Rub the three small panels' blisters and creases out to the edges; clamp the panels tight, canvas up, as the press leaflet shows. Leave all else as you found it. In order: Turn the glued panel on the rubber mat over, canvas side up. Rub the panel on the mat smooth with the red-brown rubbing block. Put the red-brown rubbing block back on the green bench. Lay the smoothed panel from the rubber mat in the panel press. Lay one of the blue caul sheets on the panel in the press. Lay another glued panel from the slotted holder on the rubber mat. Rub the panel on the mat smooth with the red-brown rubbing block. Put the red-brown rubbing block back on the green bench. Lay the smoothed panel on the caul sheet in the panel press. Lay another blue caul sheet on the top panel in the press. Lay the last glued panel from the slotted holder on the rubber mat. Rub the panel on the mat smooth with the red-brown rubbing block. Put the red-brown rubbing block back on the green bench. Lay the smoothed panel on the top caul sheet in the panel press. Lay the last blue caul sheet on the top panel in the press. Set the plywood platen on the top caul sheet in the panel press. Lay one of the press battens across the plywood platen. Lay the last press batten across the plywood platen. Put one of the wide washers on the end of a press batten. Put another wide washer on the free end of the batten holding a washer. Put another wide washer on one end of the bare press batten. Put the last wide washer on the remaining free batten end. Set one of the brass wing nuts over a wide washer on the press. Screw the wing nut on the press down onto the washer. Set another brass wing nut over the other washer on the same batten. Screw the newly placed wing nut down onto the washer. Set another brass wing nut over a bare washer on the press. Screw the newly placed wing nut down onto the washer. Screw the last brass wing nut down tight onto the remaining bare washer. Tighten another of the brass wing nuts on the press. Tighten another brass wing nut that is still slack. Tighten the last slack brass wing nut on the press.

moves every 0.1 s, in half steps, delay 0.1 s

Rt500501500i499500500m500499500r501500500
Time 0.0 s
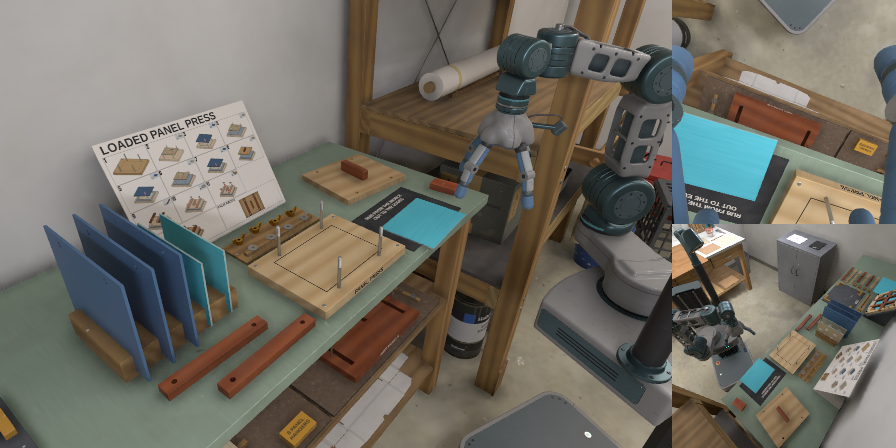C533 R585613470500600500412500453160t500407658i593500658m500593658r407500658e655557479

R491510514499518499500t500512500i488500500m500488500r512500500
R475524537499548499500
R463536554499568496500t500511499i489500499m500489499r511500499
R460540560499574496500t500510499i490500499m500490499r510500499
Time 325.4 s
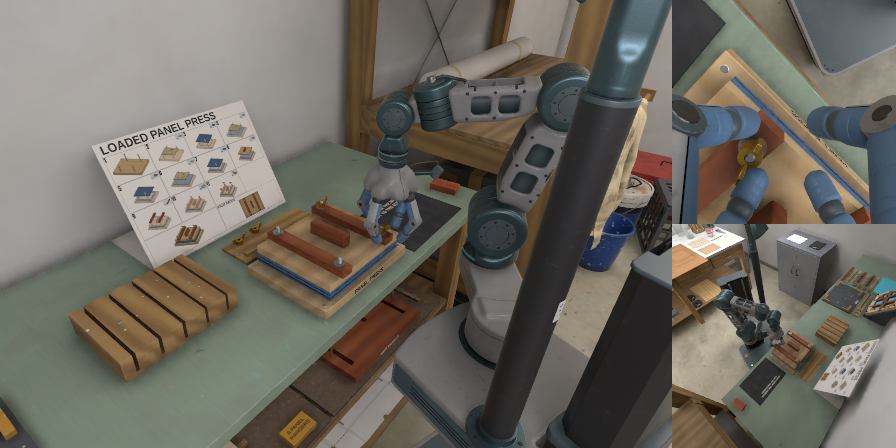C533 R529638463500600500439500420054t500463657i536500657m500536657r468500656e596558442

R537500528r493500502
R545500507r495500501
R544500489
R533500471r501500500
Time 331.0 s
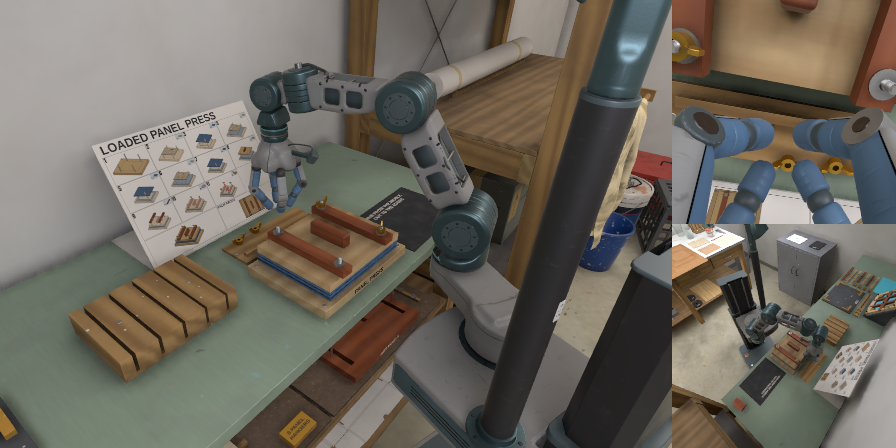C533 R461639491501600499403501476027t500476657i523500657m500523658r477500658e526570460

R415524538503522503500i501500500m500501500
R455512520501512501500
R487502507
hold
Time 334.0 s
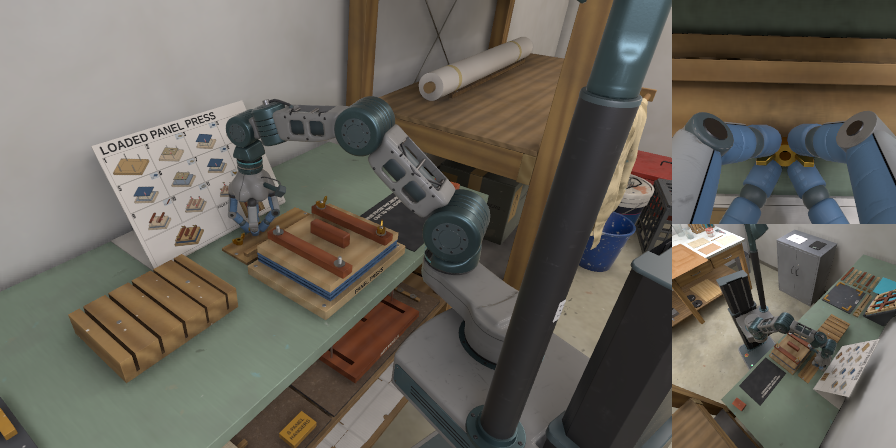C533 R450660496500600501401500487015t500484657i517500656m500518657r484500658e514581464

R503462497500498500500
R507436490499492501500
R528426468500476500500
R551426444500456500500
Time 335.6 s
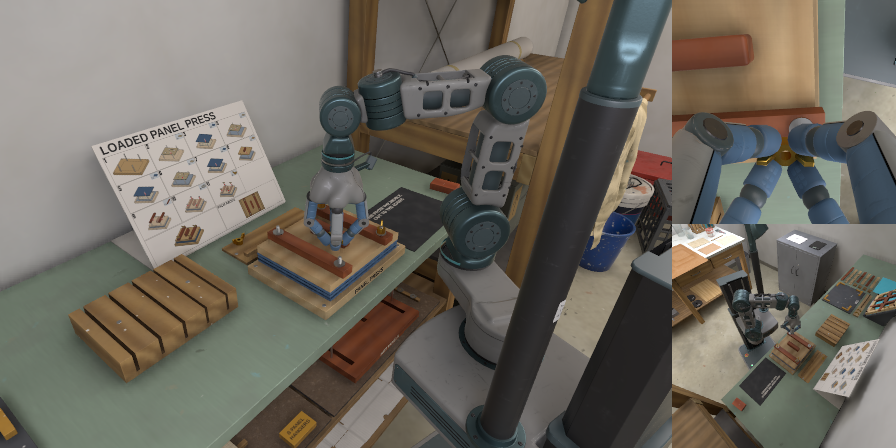C533 R503630438499600501509501400015t500484657i518500657m500517657r484500657e575556446

hold
hold
hold
R499518499499498499500
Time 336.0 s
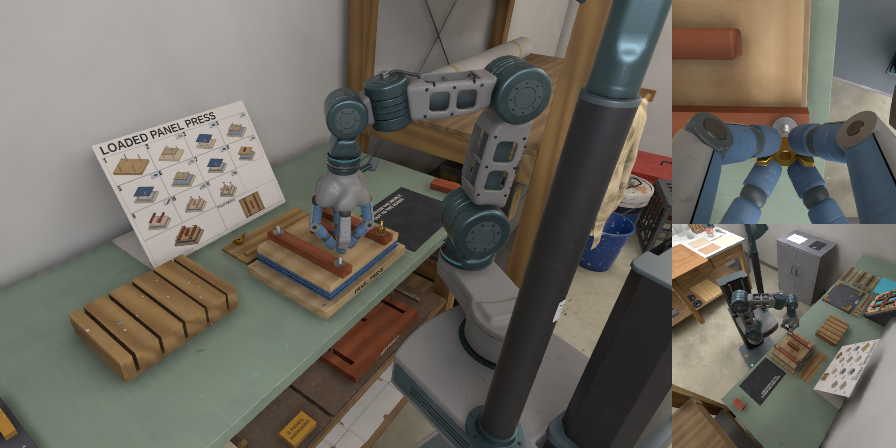C533 R503630438500600500511501401015t500484657i518500657m500517657r484500657e574556446

R497534497499496499500
R497528497499496499500
hold
hold
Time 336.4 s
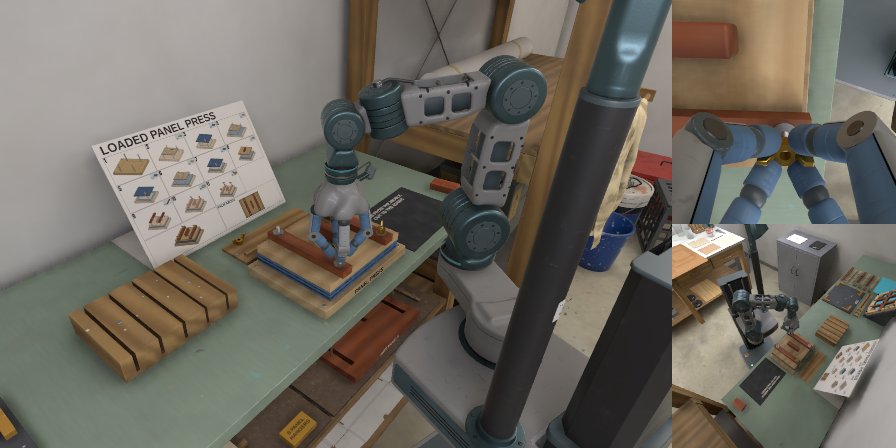C533 R503635437501600500513500401015t500484657i518500657m500517657r484500657e573556445

hold
R500502500
R500508500
R500512500
R500512500
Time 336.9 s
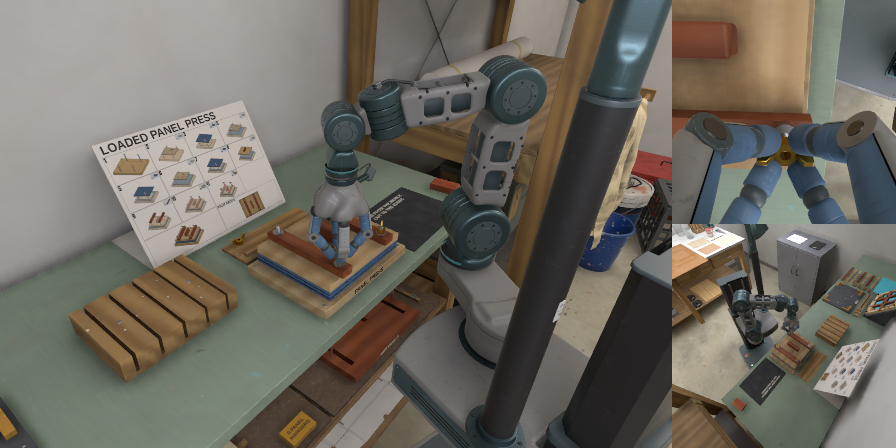C533 R503637438501600500513500401015t500484657i518500657m500517657r484500657e572556445

R500512500
R500512500
R500510500
hold
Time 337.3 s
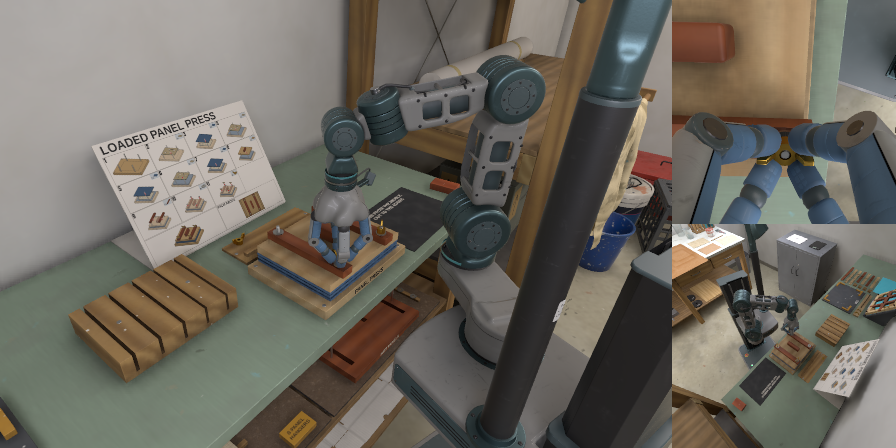C533 R503639438500600500513500401015t500483657i518500657m500517657r484500657e572556445

hold
R503500497t500502499i495500498m500495498r505500498
R506498497t500501500i499500500m500498500r501500500
R507496499t500499500i501500500m500501500r499500500
R511496500t500497500i504500500m500504500r497500500
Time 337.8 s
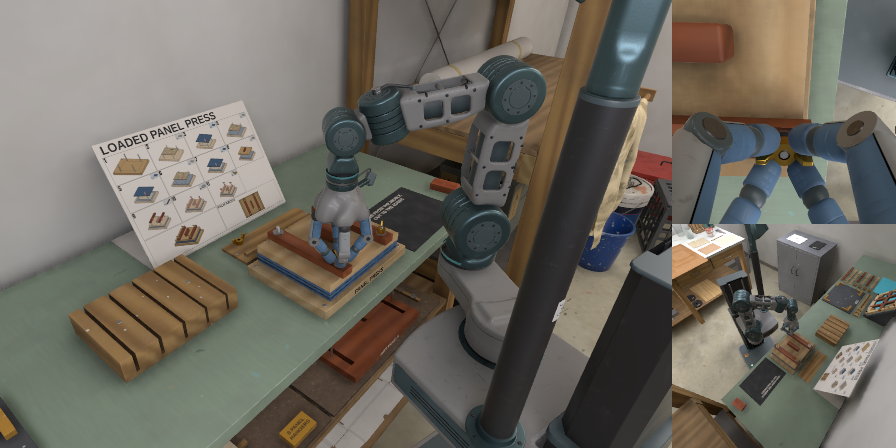C533 R503639438500600500513500401016t500482657i518500657m500517658r483500658e572556445

R514498500t500495499i506500500m500506499r495500499
R511498500t500481500i518500501m500519500r482500499
R511498500t500484500i515500500m500520499r481500497
R510498502501500501500t500488501m500515500r484500498
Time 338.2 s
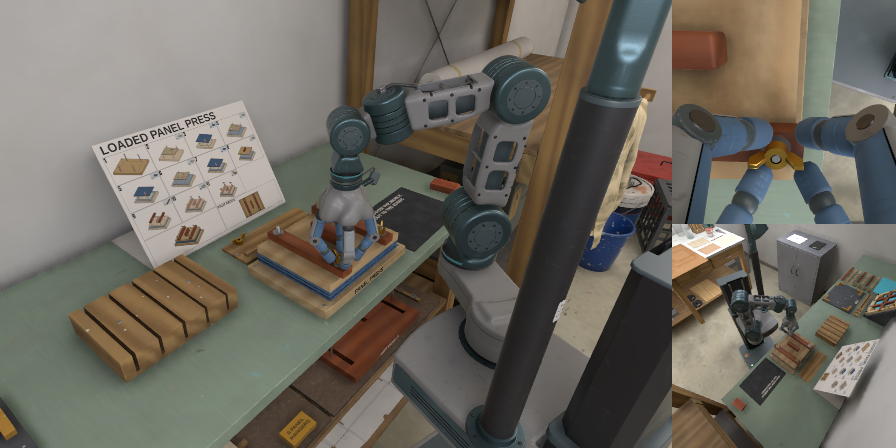C533 R505638438500600500513500401046t500467657i531500657m500532657r467500658e575556446

R510500502i505500500m500505500r495500499
R510500505r501500500
R509500519m500498500r503500501
R512500533
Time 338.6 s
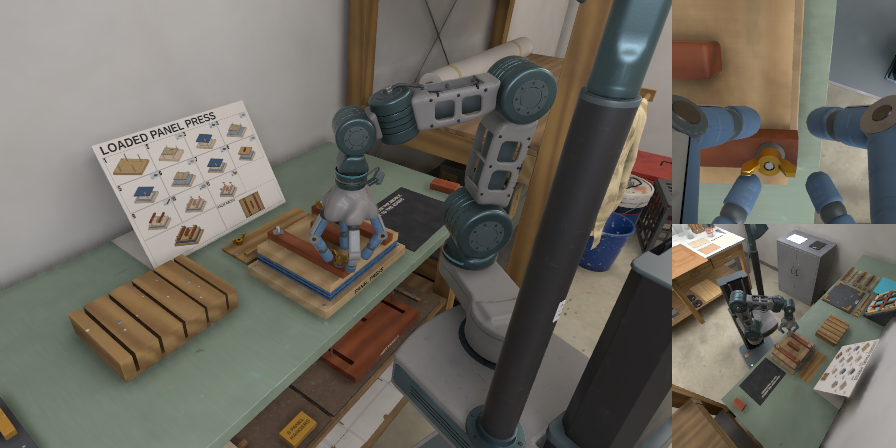C533 R507638439500600500513500401055t500463658i536500657m500537657r462500657e578556446

R524500532m500499500
R539500521r503500500
R545500501
R542500483r506500499
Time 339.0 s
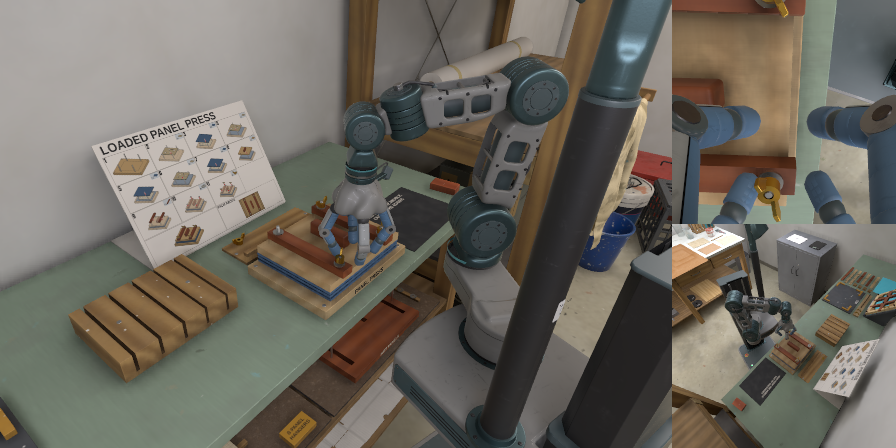C533 R514638444499600500513500401054t500463658i536500657m500537657r459500658e585557446

R528502466
R513502455r507500499
R490500454r505500499
R471500464
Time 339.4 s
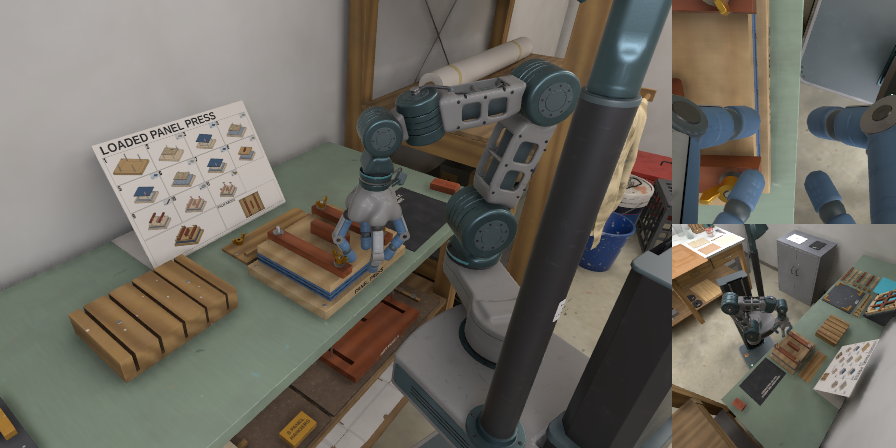C533 R518638437499600501512501401054t500463658i536500657m500536657r467500657e588558448

R458500479r499500500
R453502497r496500501
R460502519r495500501
R471500536r493500502
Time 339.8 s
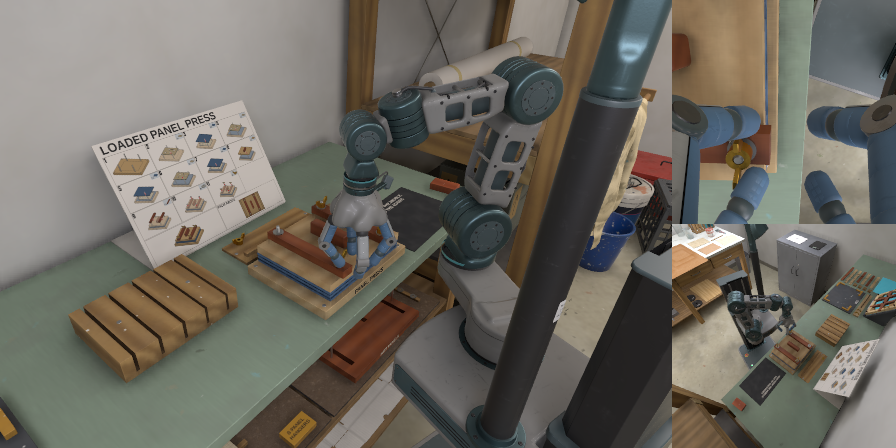C533 R509638435500600500513500401054t500463658i536500657m500537657r469500656e578557446

R490500545r493500502
R510500546r494500501
R527500535r496500501
R540500520r499500500
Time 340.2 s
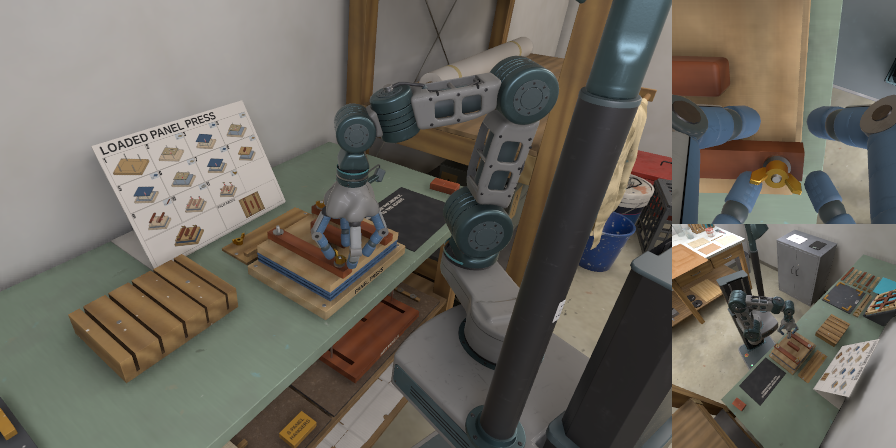C533 R508638442500600500513500401054t500463658i536500657m500536657r461500658e578556446

R545502501
R543502484r504500499
R529500467r507500498
R513500452r508500498
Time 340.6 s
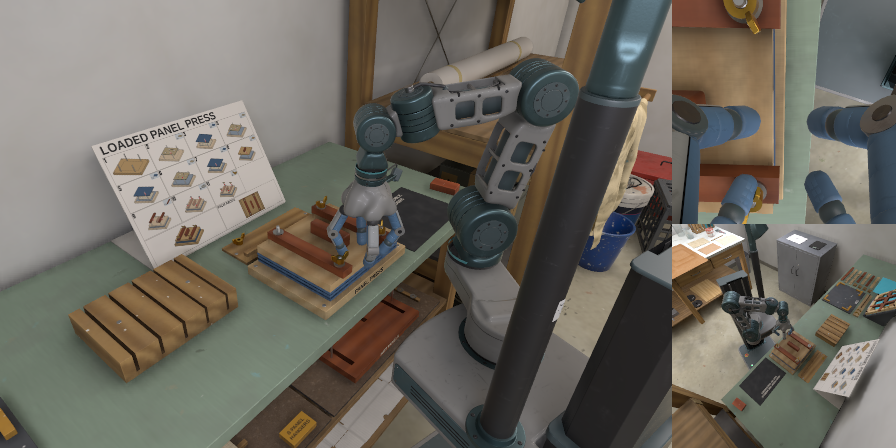C533 R517639441499600500512501401054t500463658i536500657m500536657r459500658e588558447

R490500452
R472500461r505500499
R458502479
R453502497r498500501
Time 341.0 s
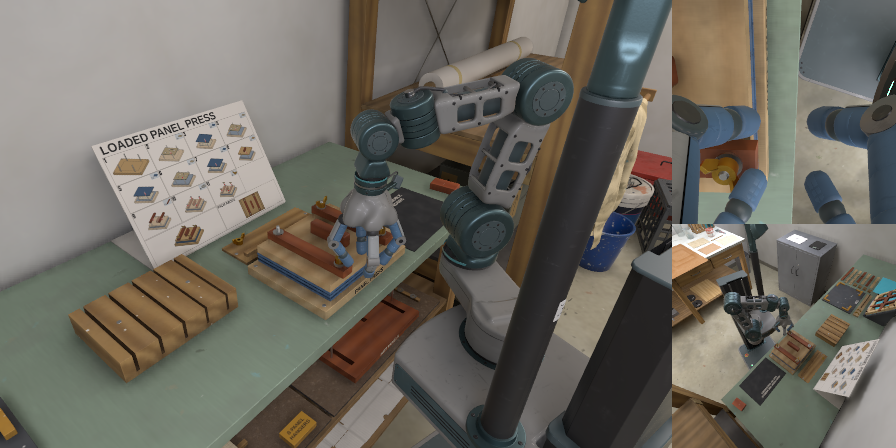C533 R513639434500600501513501401054t500463658i536500657m500536657r469500656e582557448

R460502519r495500502
R471500533r493500502
R490500542r493500502
R508500544r494500502
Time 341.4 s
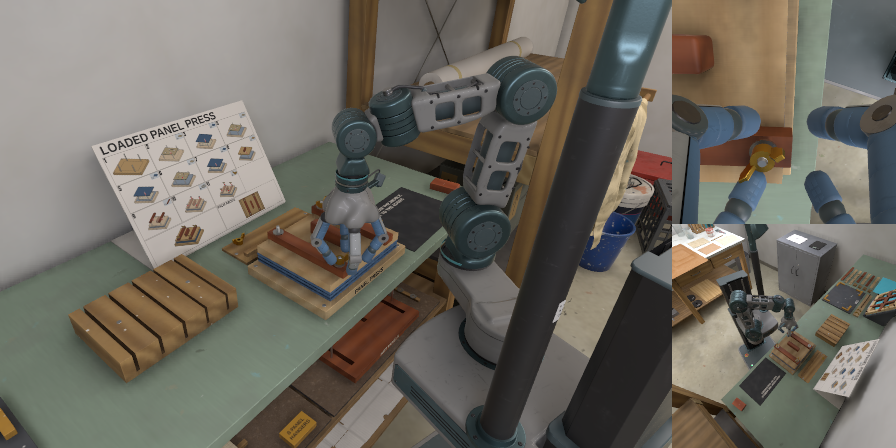C533 R507639438500600500513500401054t500463658i536500657m500536657r466500657e577556446

R529502536r496500501
R540502523
R545500501r502500500
R542500483r505500499
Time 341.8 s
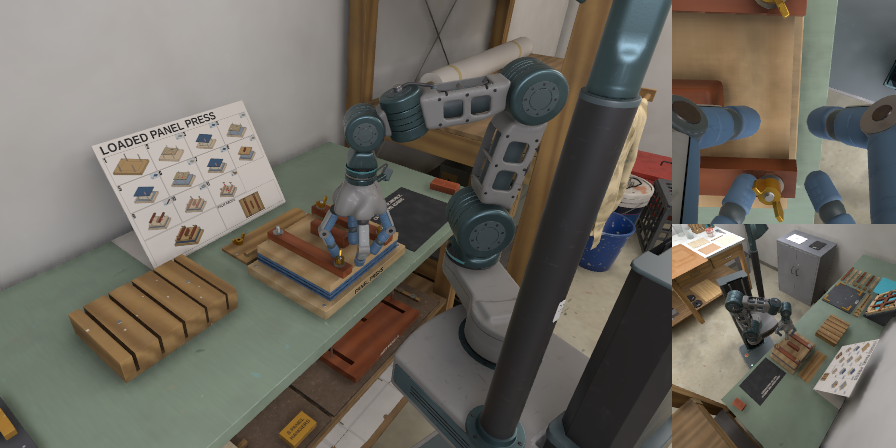C533 R514639444499600500513500401054t500463658i536500657m500536657r457500659e584557446

R528500466r507500499
R513500452r508500498e502496511
R490500452
R473502460r504500499
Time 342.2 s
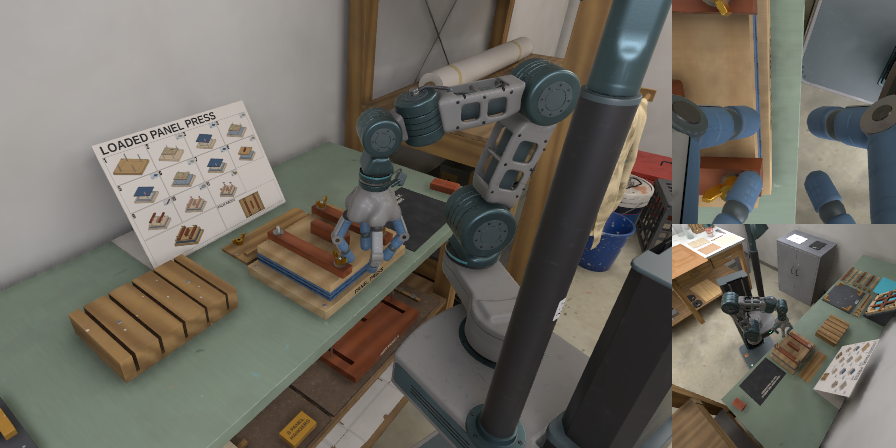C533 R517639436499600501512501401054t500463658i536500657m500536657r466500657e586557448

R458502479
R453500497r497500501
R460500519r495500501
R471502536r494500501
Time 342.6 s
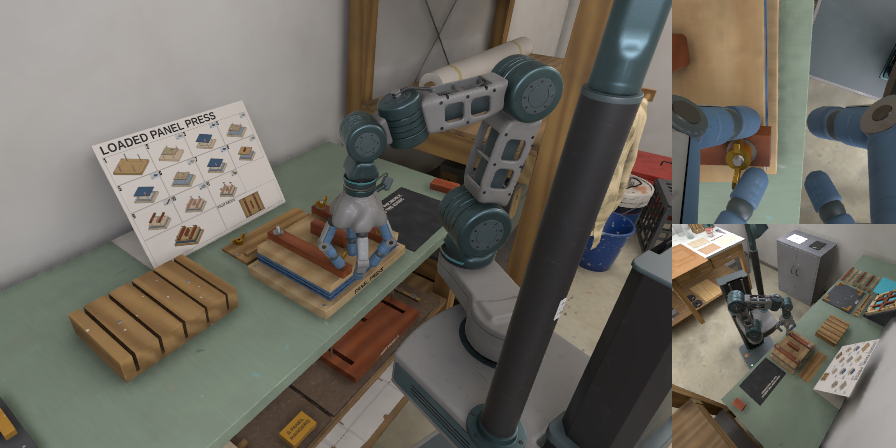C533 R509639435500600500513500401054t500463658i536500657m500536657r469500656e578556446

R490502545r493500501
R510500546r494500501
R527500535r496500501
R540500520
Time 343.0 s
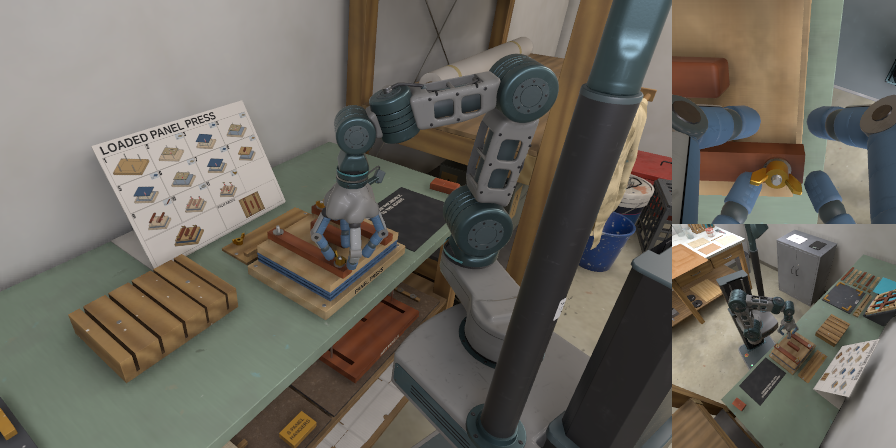C533 R509639443500600500513500401054t500463658i536500657m500536657r459500658e579556446

R547500500r502500500
R542500483r505500499
R527502467r507500499
R510502458r508500499
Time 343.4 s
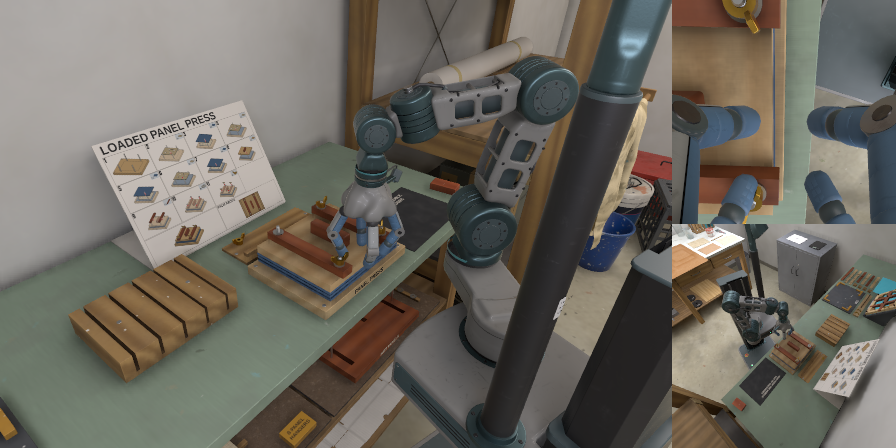C533 R517639442499600500512501401054t500463658i536500657m500536657r458500658e586557447

R500500467r506500499
Rr505500499
Rr501500500
hold
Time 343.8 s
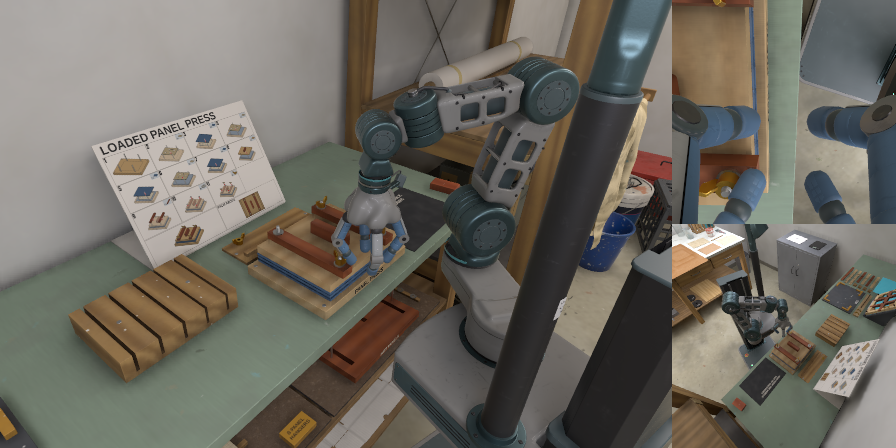C533 R517639437500600500513500401054t500463658i536500657m500536657r467500657e587557448

Rr498500500
R493484501500502500500t500506500i495500500m500496500r504500501
R481452509500510500500r503500501
R454444527500526500500t500512500i488500500m500489500r509500501
R418462550499546499500t500506500i493500500m500490500r505500500
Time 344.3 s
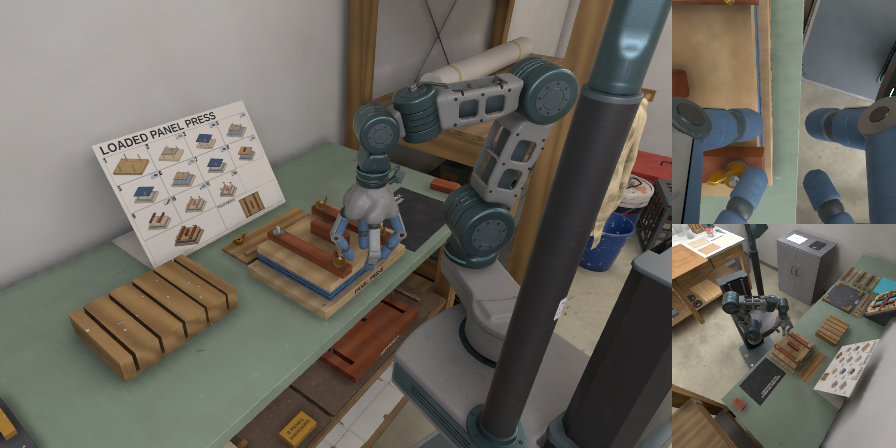C533 R514633438499600500507500400046t500469658i532500657m500533657r470500658e584557447

R389484566499560499500t500506500m500495500r505500500e393496494
R382498573501566499500i496500500m500496500e382506506
R384504573501568501500t500505498i495500498m500496498r506500498
R380506571501568501500t500501500i498500500m500498500r501500500
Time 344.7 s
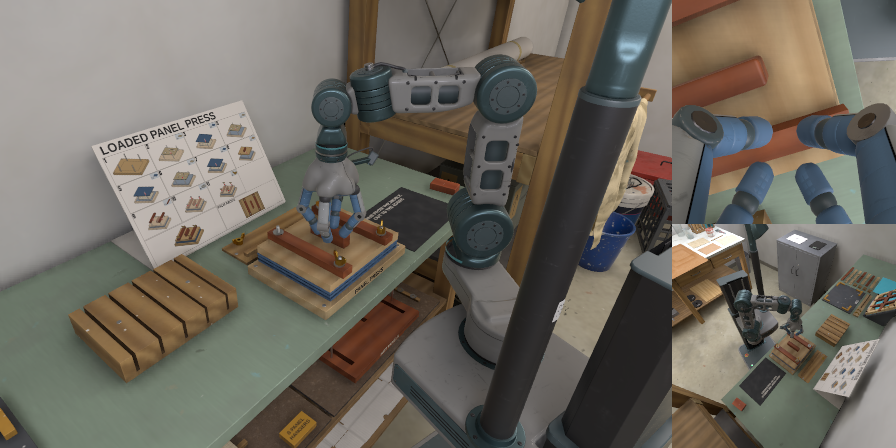C533 R492630452501600500465500406031t500476658i525500657m500525657r476500658e560557447

R379508570501568501500
R380508571501568501500m500500501
R385516570501566501500
R386534568501564501500
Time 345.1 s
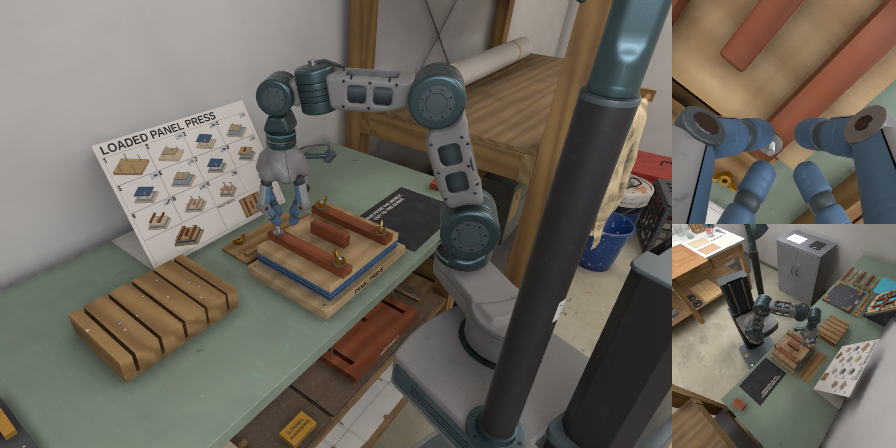C533 R470631464501600499429500429028t500476658i524500657m500524657r477500657e540562450

R387548567501562501500
R390554564503562503500
R415546550503550503500
R457524524
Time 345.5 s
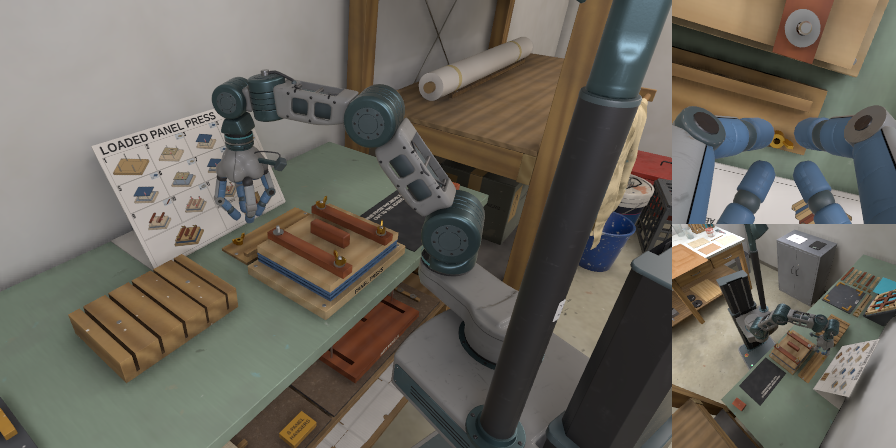C533 R445641480501600499404501472028t500476658i524500657m500524657r477500657e510577456

R489504505501506501500
R500498500
hold
hold
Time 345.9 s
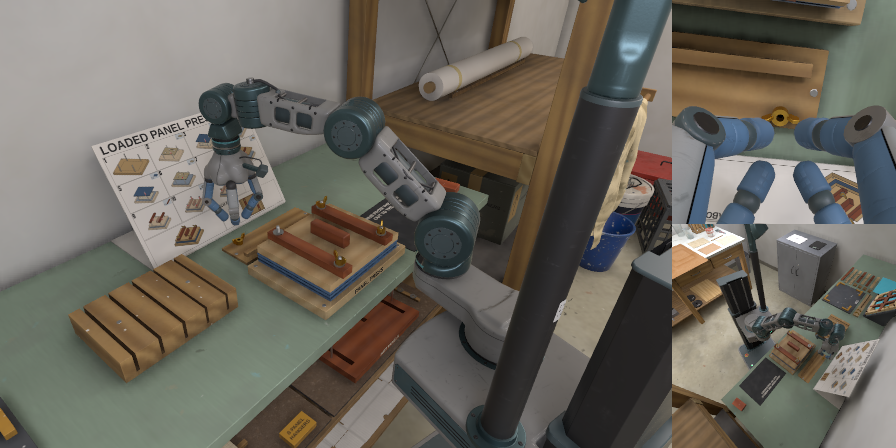C533 R442642481501600499402500478028t500476658i524500657m500524657r477500657e509579456

hold
R503528503501502501500
R504558507
R504570507
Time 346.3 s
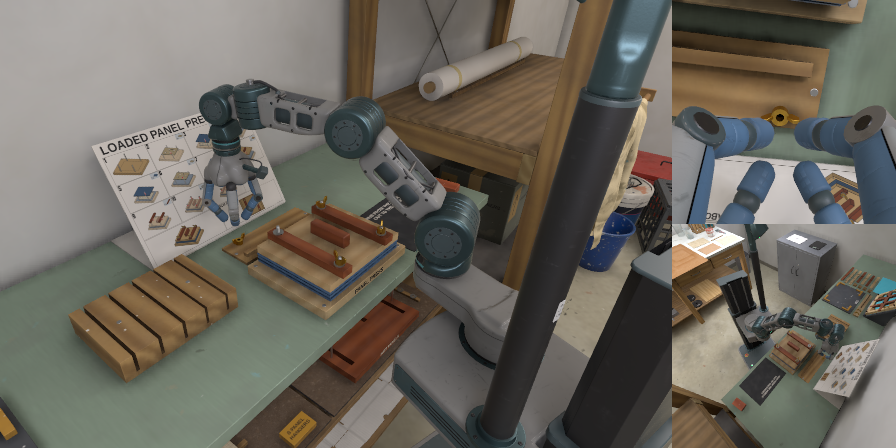C533 R442644482500600500402500478028t500476658i524500657m500524657r477500657e509579456

R501564501500502500500
R499552499
R500538500
R501520501
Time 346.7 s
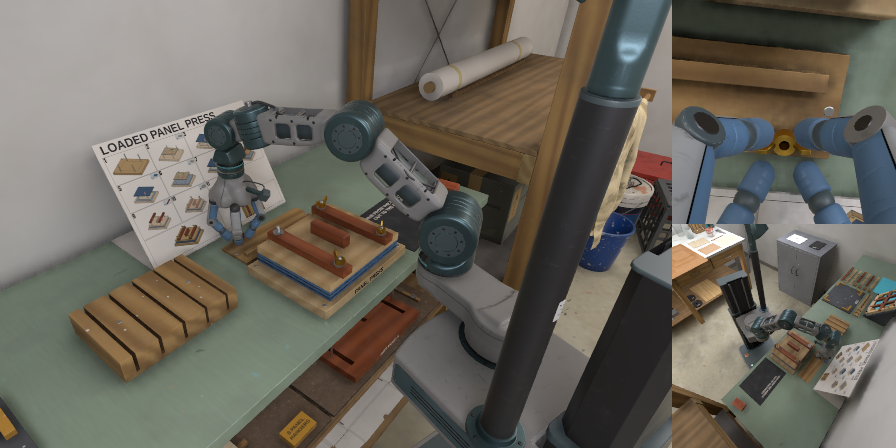C533 R442659482500600500402500480028t500476658i524500657m500524657r477500657e509581458

hold
hold
Rt500505500i495500500m500495500r505500500
hold
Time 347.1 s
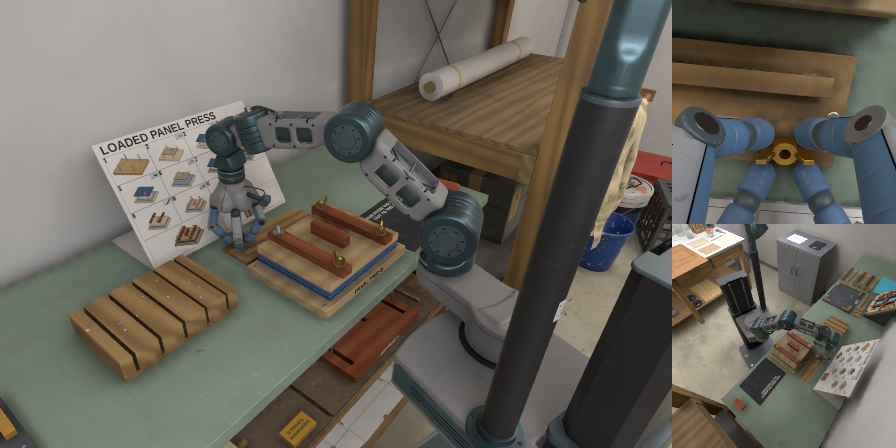C533 R442660483500600500402500480028t500477658i524500657m500524657r477500657e509581458

Rt500505500i495500500m500495500r505500500
Rt500505500i495500500m500495500r505500500
Rt500505500i495500500m500495500r505500500
Rt500501500i499500500m500499500r505500500
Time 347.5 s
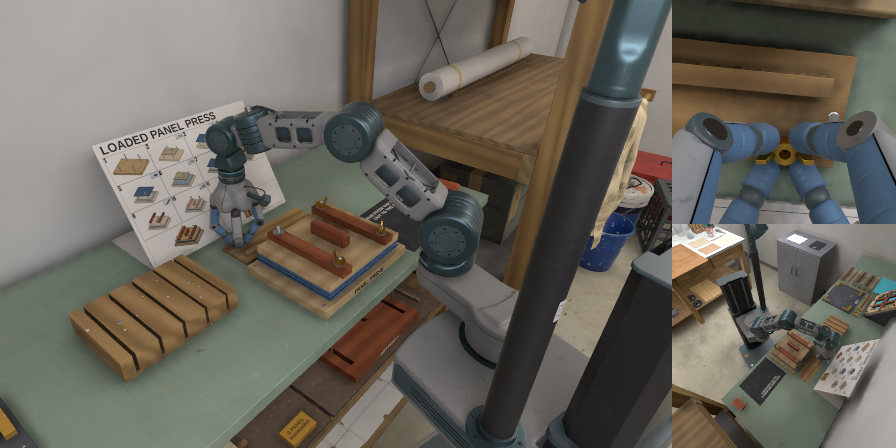C533 R442660483500600500402500480016t500483658i518500658m500518658r483500658e509581458

Rt500503498i496500498m500496498r503500498
Rt500505496i492500495m500491495r508500495
Rt500506497i491500496
Rt500505498m500492496
Rr507500497
